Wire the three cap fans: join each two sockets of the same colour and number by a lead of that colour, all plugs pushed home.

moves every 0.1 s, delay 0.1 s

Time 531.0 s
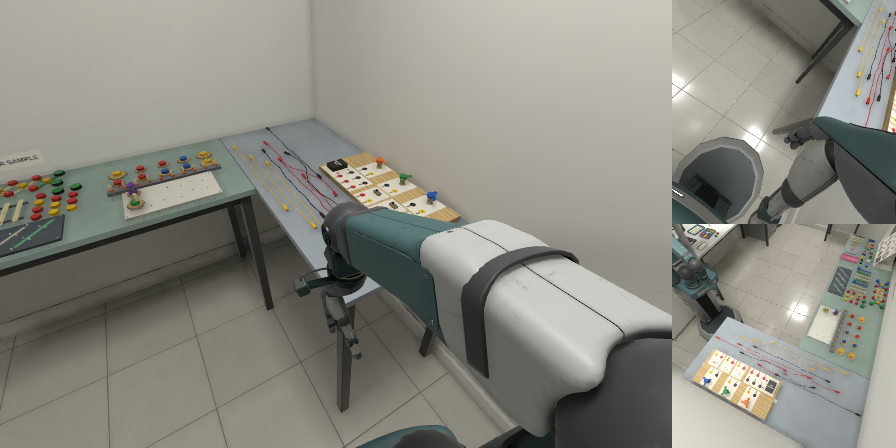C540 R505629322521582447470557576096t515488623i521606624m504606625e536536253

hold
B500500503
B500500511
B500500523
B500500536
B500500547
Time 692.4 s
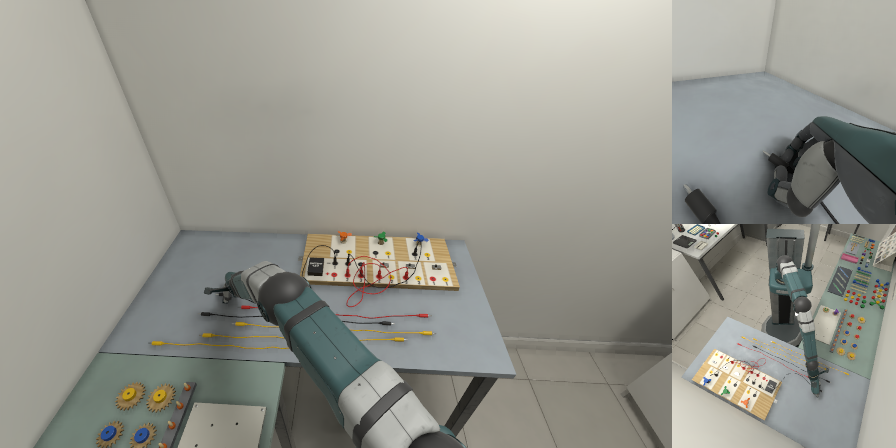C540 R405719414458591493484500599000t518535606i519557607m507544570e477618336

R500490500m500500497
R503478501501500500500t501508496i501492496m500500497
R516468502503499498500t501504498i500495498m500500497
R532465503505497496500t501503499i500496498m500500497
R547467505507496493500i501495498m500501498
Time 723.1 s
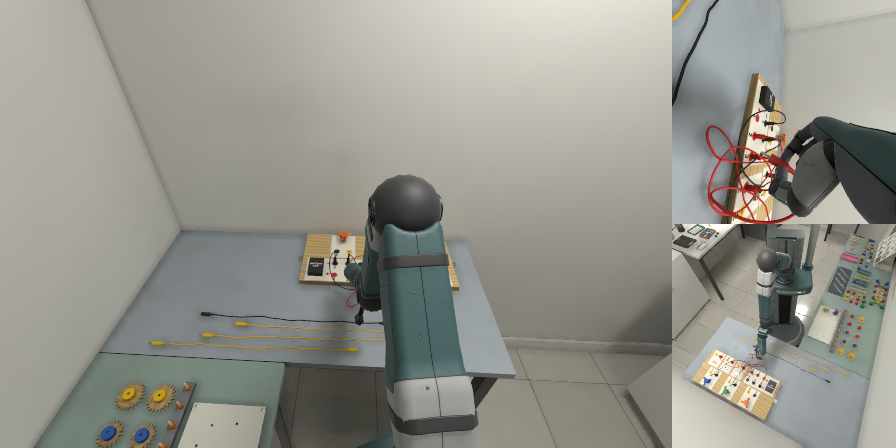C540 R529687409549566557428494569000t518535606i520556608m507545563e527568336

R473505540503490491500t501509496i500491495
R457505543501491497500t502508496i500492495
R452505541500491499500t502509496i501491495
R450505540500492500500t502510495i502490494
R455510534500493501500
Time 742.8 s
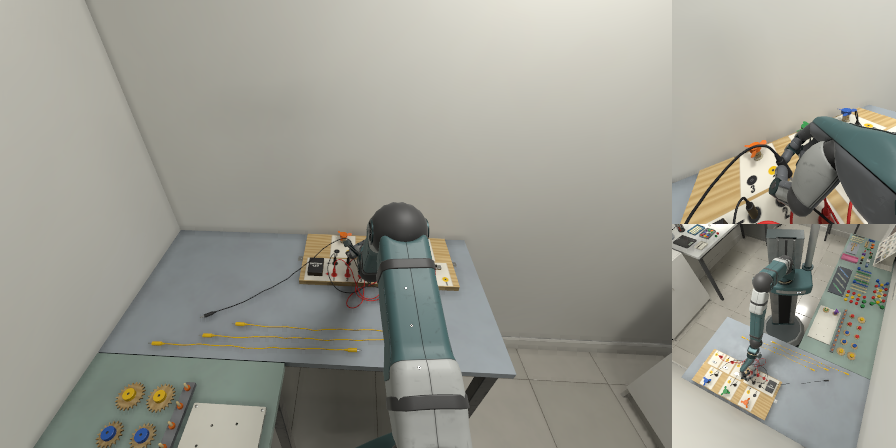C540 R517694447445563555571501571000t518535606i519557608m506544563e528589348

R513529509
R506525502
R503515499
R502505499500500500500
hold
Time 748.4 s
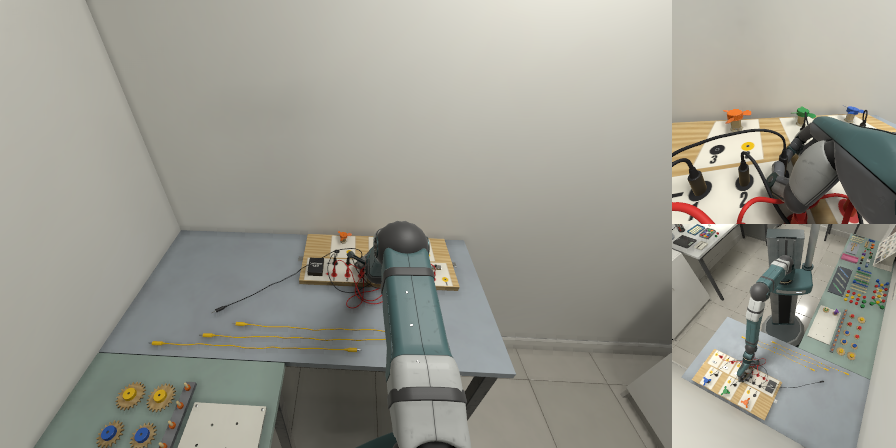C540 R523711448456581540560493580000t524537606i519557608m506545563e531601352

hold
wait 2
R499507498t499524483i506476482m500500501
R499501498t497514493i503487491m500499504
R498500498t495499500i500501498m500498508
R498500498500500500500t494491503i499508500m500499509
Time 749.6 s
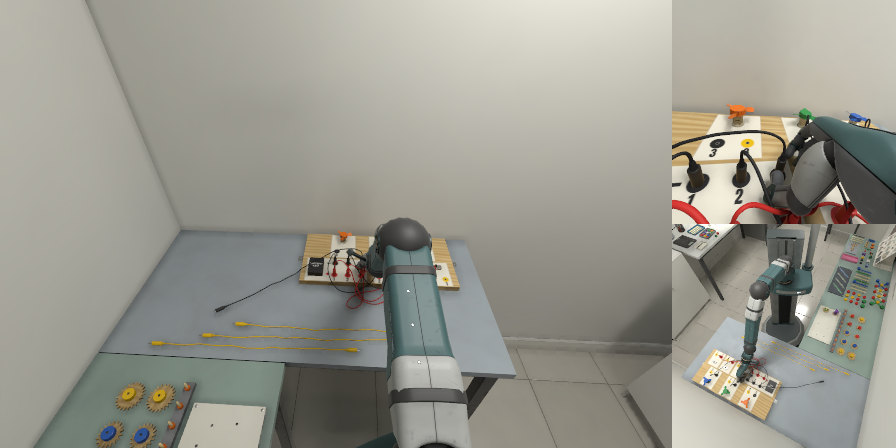C540 R524709447464589527550494586014t517526607i517566607m506544574e531597351

R498497503491477478500t497500499
R498500502493475478500t499501499i500499500
R498502502495474478500t500502499
R498503501498473478500t501502500
R498503501500474479500t502502500
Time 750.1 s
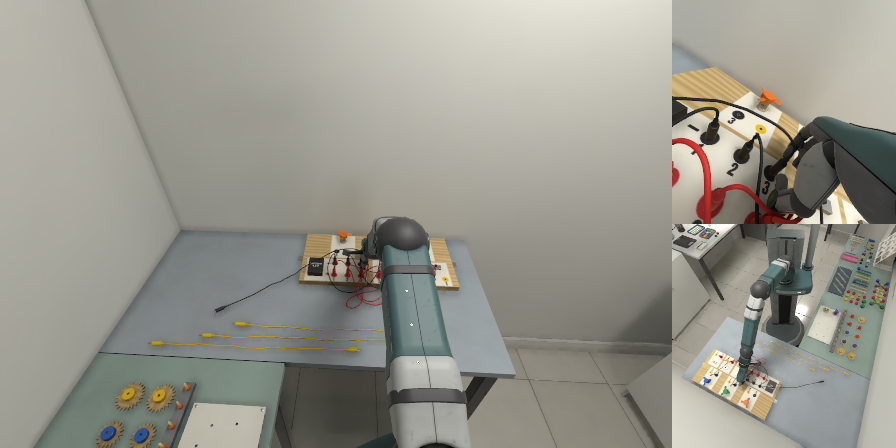C540 R525709447495600506507494600013t514527605i517565608m506544574e530598351

R498502500502476480500
R498501500503479482500t502501500
R498501500503484487500t502501501
R499501500503489491500
hold
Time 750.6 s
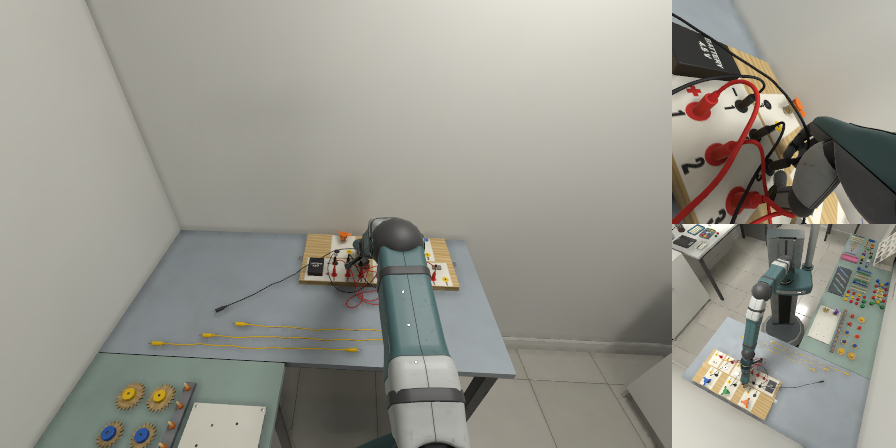C540 R526710448522597513469494595011t517529606i517565608m506544574e528598351

R499500500501498499500
Rm500500501
R500500500500500500500
R500500500t500504500i501495500
R498500499t500504500
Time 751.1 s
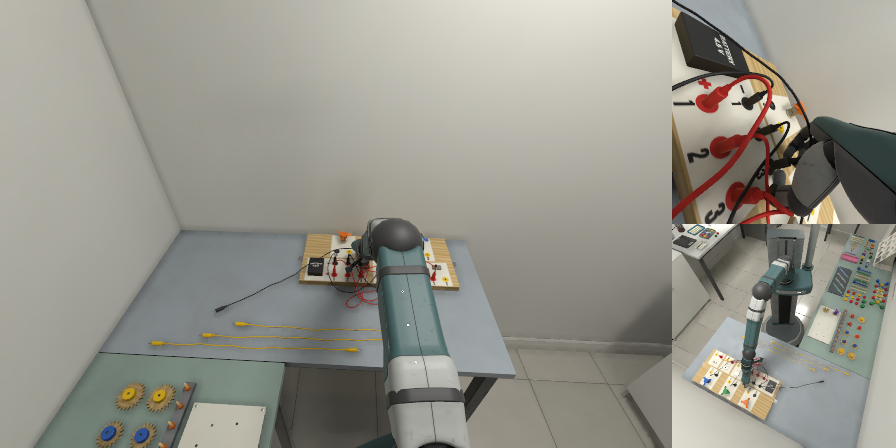C540 R526710448524596515465494594010t518529607i517565608m506543574e528598351

R497500498t500504500i501495500
R497499498i500495500
Rt500502500i500495500
R499500500i500495500
Rt500500499i500498499m500500499
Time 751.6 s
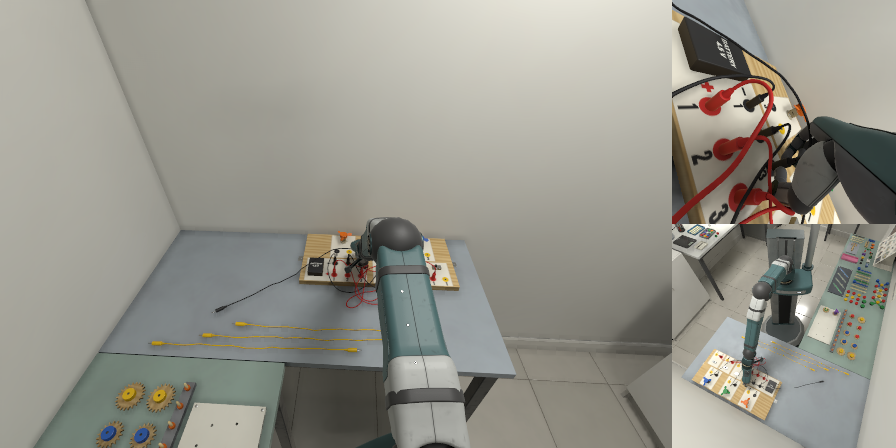C540 R525710447524596515465494594002t518534607i518558608m506544575e528598351

Rt500504497i501495497m500500497
Rt501508495i502491495
Rt501510495i502490495m500500497
Rm500500497
R500499500t501512494i502488493m500500497
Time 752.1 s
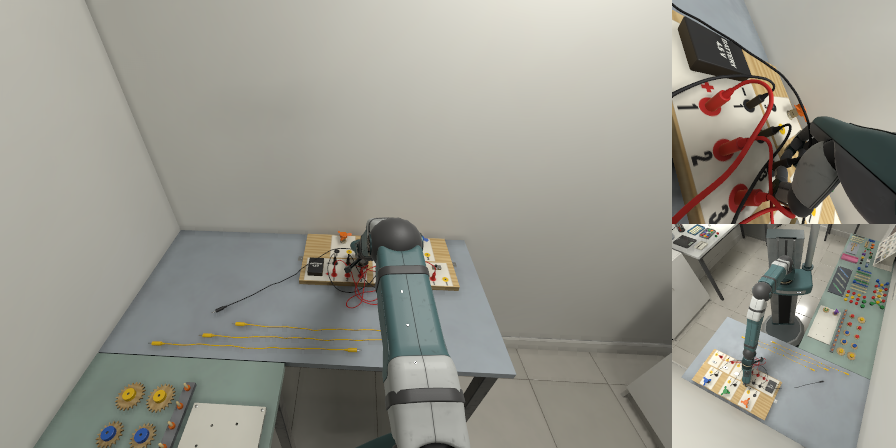C540 R525710447524596515465494594000t517534606i519556608m506544571e528598351

R500495500t503520488i504482487m500500497
R500490500t504525484i505477483m500500497
R500485500t504526481i505476480m500500497
R500483500t504527480i506475480m500500497
R501487499500501501500m500500497
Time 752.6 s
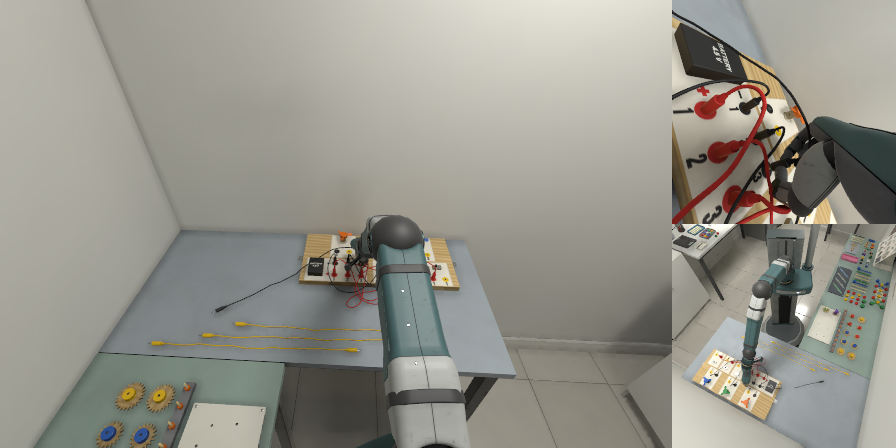C540 R525705447524596515465494594000t518535607i519556608m507544567e528594350

R501490500499503502500t504528480m500500497
R502495500498507506500t504528479i506474479
R503499501498513511500
R505503500497519516500i507474478m500501499
R506504499496523518500
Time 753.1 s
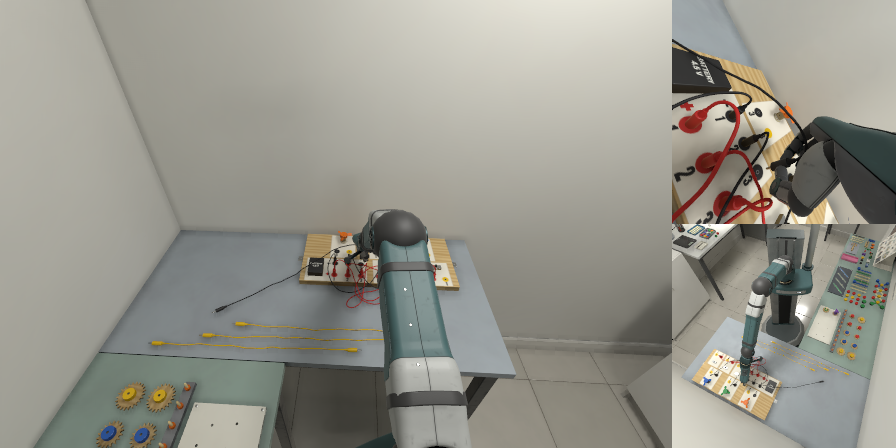C540 R525702447514598510479493598000t517535607i519556609m507544564e529593350

R506504499496523518500
R505504499497521516500
R503504499498516512500
R502502499499511508500
R502501500499506504500
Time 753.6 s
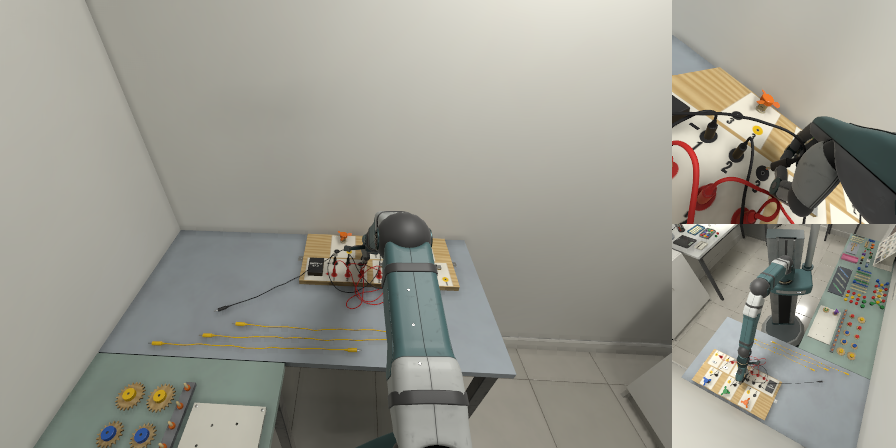C540 R526705446489599504516498599000t517535607i518556609m507545563e531594350

hold
hold
hold
R501503499502496497500t504527480i506474479
R501506499504493494500t503524484i505477483
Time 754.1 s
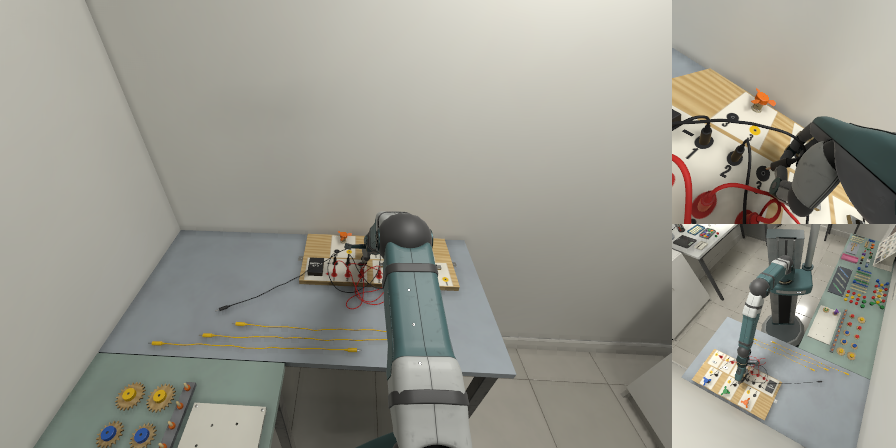C540 R527705446487599504519499598000t517535607i518556609m507545563e531594350

R501507500503494495500t503520487i505480486m500501499
R500506500t503519489i504482488
R499505500t502517490i503483489
R499505500t502516491i503484490
R499504500t502515491i503485491
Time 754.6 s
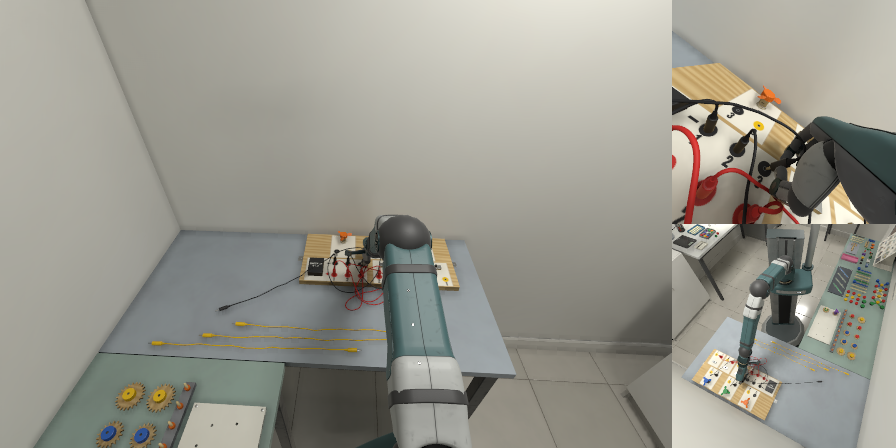C540 R527708446492599506512495599001t517535607i519555609m507546562e531596351

R499504500t502515492i502486491
R498503500500499499500
R498501500500496497500t502514493
R496501501500487490500i502486492
R495501502500478483500
